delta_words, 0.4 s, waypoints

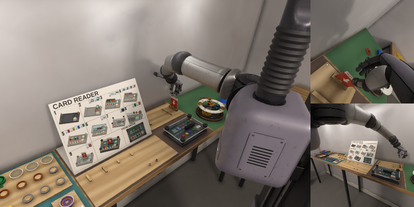R 151 616 1128, 0 100 0, 74 0 67, 14, tips 13 26 104, 20 53 105, 5 53 105, -8 34 55. Base. Camera 724, 3 52 85, 100 -6 0

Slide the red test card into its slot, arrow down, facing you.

R right 4 down 30 near 3 tipaway 0 open 1t500500500i500500500m500500500r500500500 B500500500
